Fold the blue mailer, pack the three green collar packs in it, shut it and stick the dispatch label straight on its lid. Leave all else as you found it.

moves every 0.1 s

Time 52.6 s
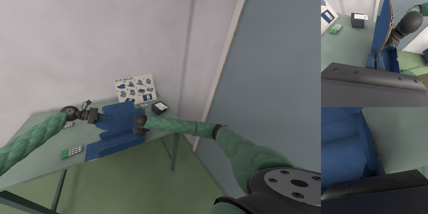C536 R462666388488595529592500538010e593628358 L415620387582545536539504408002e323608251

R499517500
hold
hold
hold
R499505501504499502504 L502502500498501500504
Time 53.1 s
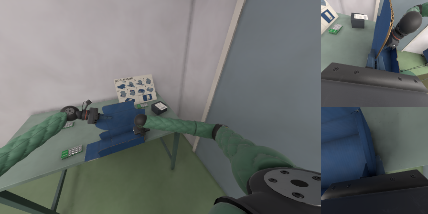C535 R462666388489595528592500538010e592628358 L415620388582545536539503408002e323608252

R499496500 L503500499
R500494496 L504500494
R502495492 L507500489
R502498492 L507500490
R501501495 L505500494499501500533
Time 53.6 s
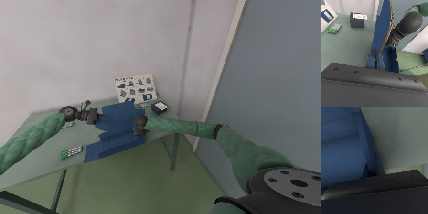C536 R463666385488595530592499539009e595627357 L416619384582545536538503408013e323607248

L504501497
hold
hold
L498498499
L483489491e495494493
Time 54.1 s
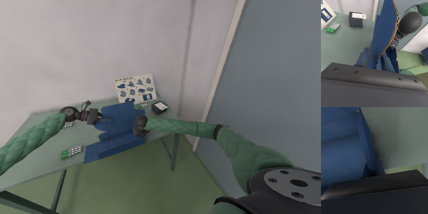C536 R463666384487594530592500539009e595628356 L416619384582545534538502407036e323608249

L467480484e489488482
R501502500 L460477479500500501500e487486477
L464482476499500502540e488486478
L476493471497500506500
L488504465495500510500
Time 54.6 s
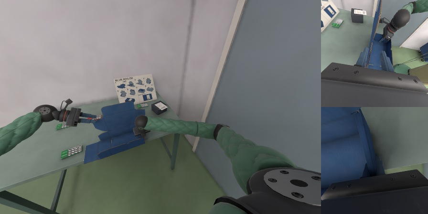C536 R463666385487594530592500539009e595628357 L398612371579551534538502408036e315599235

L497514458493500514500
L503520455492500516500
L507523455492500515500
L510525457493500514500e495488485
L514528458494500513500e496491487
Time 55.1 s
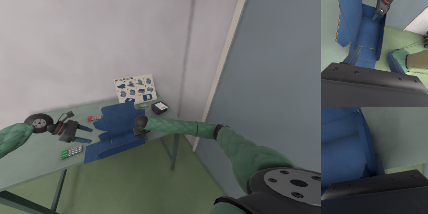C536 R463666385487594530592500539009e595628357 L400624348562574526539500408076e310589221

L518529459495500512500
L519531460495501511500
L519531461495501511500
L517532465496500509500
L516536469496500508500
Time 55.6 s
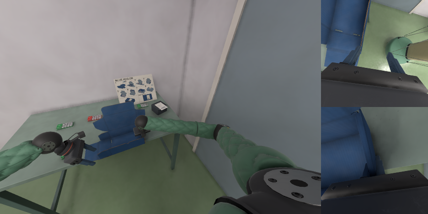C536 R463666385487594530592500539009e595628357 L409642327546586520539500408076e309589215

L514541480
L511542491499500502500e505517505
L502530506e505513512
L494512521
L492503528
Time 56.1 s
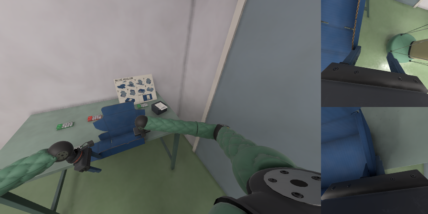C536 R463666385487594530592500539009e595628357 L410658330544588518538500408076e311596218

L494500530
L501499530
L507499530500500500503
L514498528
L519498526501500500494
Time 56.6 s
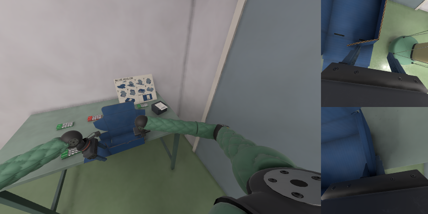C536 R463666385488595530592500538009e595628357 L413658345544588518538499408078e315601231

L523498521
L526498516e511509530
L529498511500500501494e511508529
L529499506e511509525
L518499502500500500494
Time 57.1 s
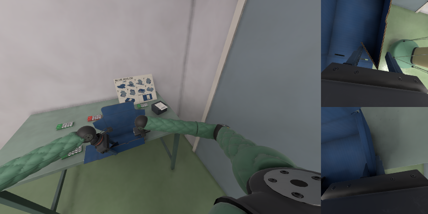C536 R463666385487594530592500539009e595628357 L426658352543588518538500408060e321605245

L506498500
L502498499501500500494
hold
L501499499500500500494
hold
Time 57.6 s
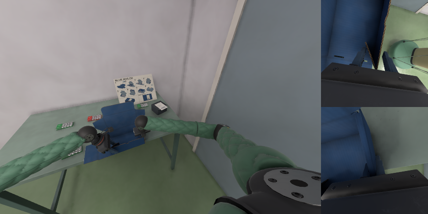C536 R463666385487594530592500540009e595628357 L427658352543588518539500408048e321606246

L501499500500500500494
hold
L501499499500501500494
hold
L501499499500500500494
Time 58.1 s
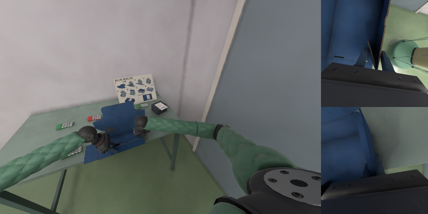C536 R463666385487594530592500540009e595628357 L427658352544588518538500408031e321606246

hold
L501499499500500500494
hold
L501498500500500500494
hold
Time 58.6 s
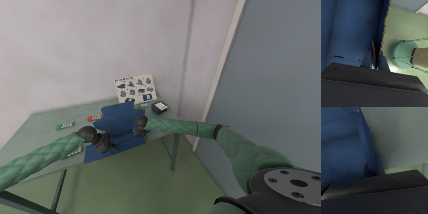C536 R463666385487594530592500539009e595628357 L427658352544588518538500408019e321606246

L501499499500500500494
L501499499
L501499499500500500497
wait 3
L501499500
L501499501
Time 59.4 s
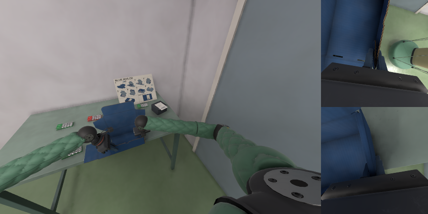C536 R463666385487595530592500539009e595628357 L427658352544588518538500408011e321606246

hold
hold
hold
L495495503500500500540
L489490507500500500540
L485483506500500500540
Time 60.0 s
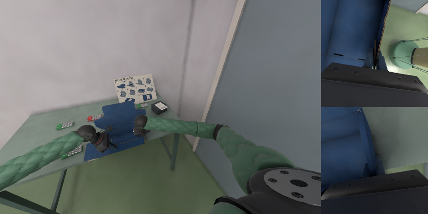C536 R463666385488595530593500538010e594628357 L425656353544588518538500408017e320605246

L484479502500501501540
L481478499503503501523
L477480498507506502494
L472486499510509503494
L469494501512511504500
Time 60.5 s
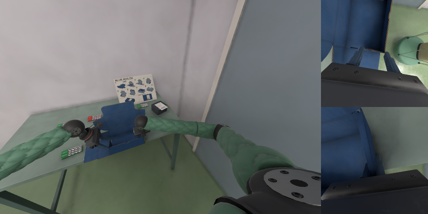C536 R463666385487594531592500539009e595628357 L412647354543587523530510405051e316598239

L467500504513512504494
L468503506513513504494
L469505508513513504500e496496486
L471505510514512504494
L475505513514512504494
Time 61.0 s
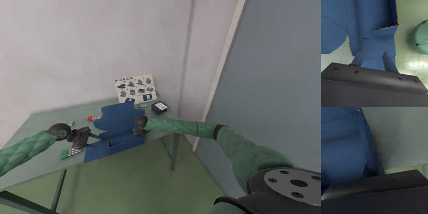C536 R463666385487594530592500539009e595628357 L395649358544583534506535406046e313595228

L478506516513512504494
L480506518513512504494
L482505518513512504494
L484504519513512504494
L488504519514512504494
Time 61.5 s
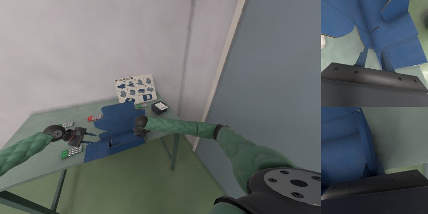C536 R463666385487594530592500539009e595628357 L383653368547577543481556419036e313598227

L494504520514512504494
L499502520513512504494
L502501521513512504500
L506502519513512504494e508513516
L519503515514512504494e509514516
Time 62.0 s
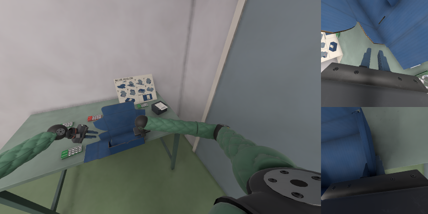C536 R463666385487594530592500539009e595628357 L383655380553569549460572443021e317604232

L529503507513511504500
L529502489508507502495
L522499474
L522498470500500500497
L528498475
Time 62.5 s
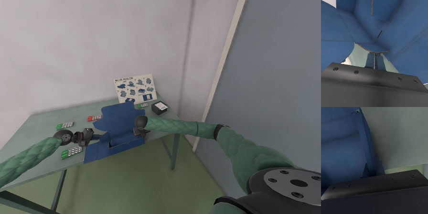C536 R463666385487594531592500540009e595628357 L396656373557564552453577457005e317607228

L534499485500500500497
L537499497e506507516
R502503501501502500500 L536499509
L532498518
L524498526
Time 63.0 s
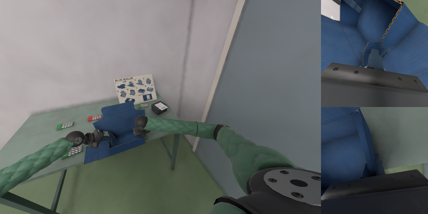C536 R463666385487594530592500539009e595628357 L413657373557564552453577457000e320610235

L516498530
L508498520
L503497504
L499488481502498500500
L496479464503495499500
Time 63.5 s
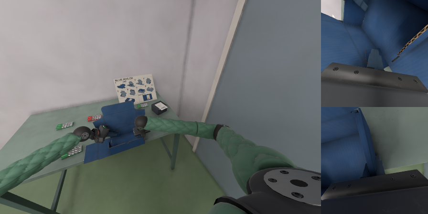C536 R463666384488595530592500539009e594628356 L417655378556564553453577457000e322612240

L494472461506491498500
L493471467509488497500
L490482470510486496500
L488496472511486496500e498508455
L487503472511486496500e500507457
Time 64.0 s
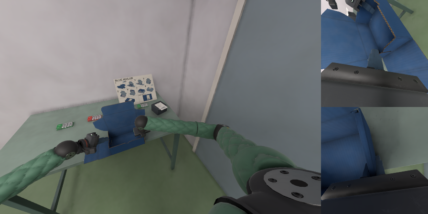C536 R463666385487594531592500539009e595628357 L411644361545551573467586461000e317610215

L488504473510487496500e504511459
L489504475509488497500e508516461
L490504476509488497500e511518463
L491503478509489497500e513519466
L491506481508489498500e516523468
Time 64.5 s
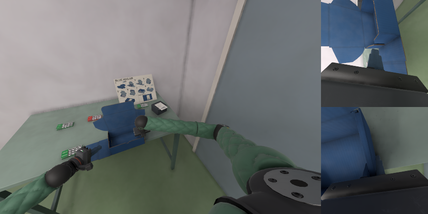C536 R463666385487594531592500539009e595628357 L404647348530535589481593470000e320617193

L492510482508489498500e521528469
L493513483508489498500e525532469
L496520484509488497500e531538470
L497528485509487497500e539544470
L498533486510487497500e546548471
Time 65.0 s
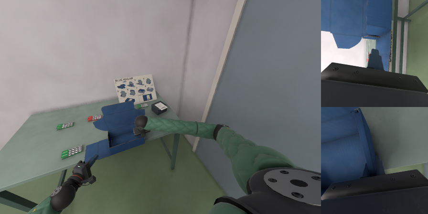C536 R463666386487594531592500539009e594628358 L401656339511519598491598482000e335634175

L498537485511485497500e552549472
L496535493511484496500e559552480
L493528507511484496500e569557490
L493517511508489498500e554543500
L497507505504495499500e525520503
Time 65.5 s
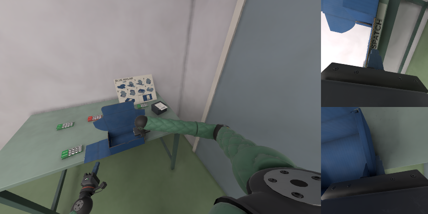C535 R462666386487594531592500539009e594628358 L397673338487501599500600499000e364660165

L499501501
hold
hold
L500498503
L497497508
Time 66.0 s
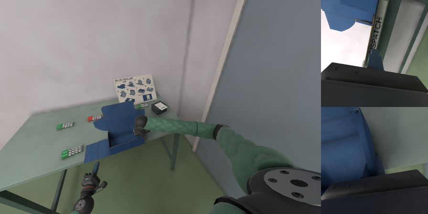C535 R462666386487594531592500539009e594628358 L396673339485500599501600500000e366661165

L495497511
L495497511
L496489508
L499479503
L502473501
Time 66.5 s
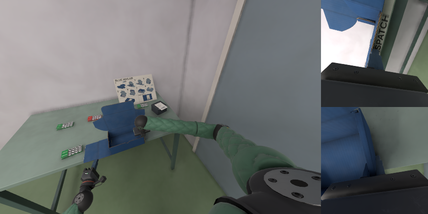C536 R462666386487594530592500539009e594628358 L394668343485500599501600500000e362660170

L506471503500501501500
L510474506500503501500
L515475509500505500500
L517480514500504500500
L516484519
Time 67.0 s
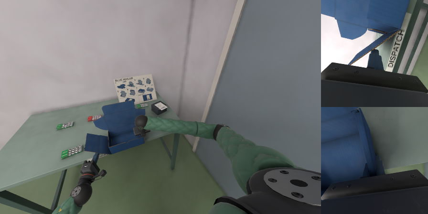C536 R463666386488594530593500538009e594628358 L400655348490500600500600500000e354656178

L514489522500499500500e501509532
L512493522500495500500e510515533
L509495518500489500500e523523530
L507497512500485500540
L506492507500486501540
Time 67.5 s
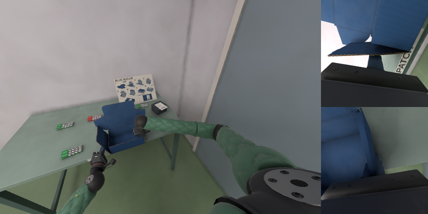C536 R463666386488595530593500538009e594628357 L405652357476500597500600500000e363666191

L506485504499489503540
L506480504498491506540
L506482505497494508540
L505487506496496511525
L504493508494498514505
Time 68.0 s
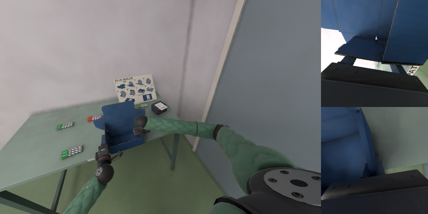C536 R462666386487594530592500539009e594628357 L408644360462500593487599495081e369671202

L504497509493499516500
L504499509493499517500
L505501509493500517500
L505501509493500518500e488492520
L505502507492500518497
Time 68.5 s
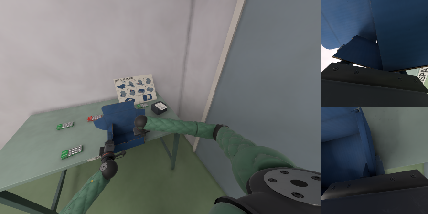C536 R462666386488595530592500538009e594628357 L410644365461500592457589482082e364668211

L505502505492500518495
L505502504492500517500
L505502503492500518495
L504503502492500518500
L503504501492500518496
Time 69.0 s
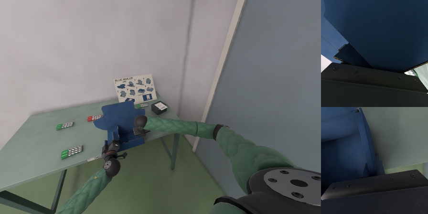C536 R462666385488595530592500538009e594628357 L412646368461500592430566471072e359664217

L504504501492501517500
L503504501492501517493
L502505500490502514500
L501505500486504507495e482484510
L500506500483506502500
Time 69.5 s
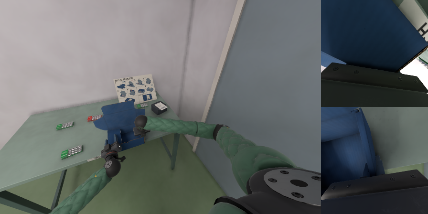C536 R462666385488594530592500538009e594628357 L414649368464507593415539464057e353658221

L500506499482506501493
L501507498482506502500
L502507498482505502490
L501508497481505501500
L502509497481505500492
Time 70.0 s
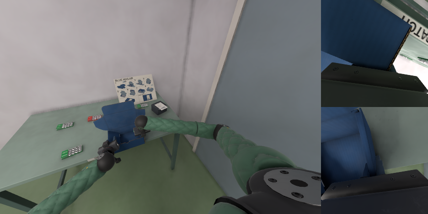C536 R463666386488594530592500539009e594628357 L413653368472537589410523462042e344648227

L501511496481504500500
L502512495482503499497
L500509495484502502500
L498505496488501509486
L495501497493500510500
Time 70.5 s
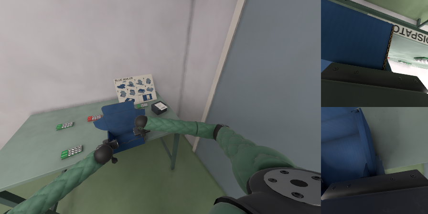C536 R463666385488594530592500539009e594628357 L412658366472559576408505462024e340642235

L495500497497500505500
L493501497495499500500
L494503498488499496495
L495505499484499495500
L496506499483499495500
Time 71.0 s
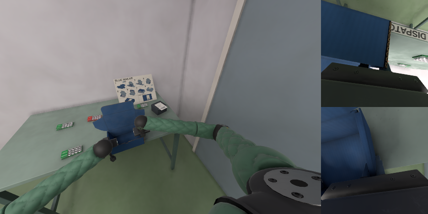C536 R462666385487595530592500539009e593628357 L411658365474571565407502462023e339639240

L496508498483499495500
L496510497483500494490
L497510496487500496500
hold
hold
